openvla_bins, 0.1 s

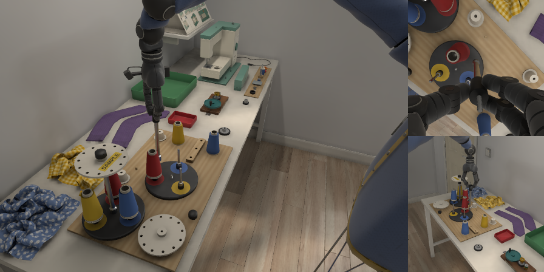R -159 -79 931, -4 81 59, -33 -57 75, 12, tips 0 -18 175, 15 17 177, -15 16 178. Base. Camera 1503, 4 -81 -58

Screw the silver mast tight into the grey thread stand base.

137 135 119 130 121 121 0 128 128 128 128 128 128 128 128 128 128 128 128
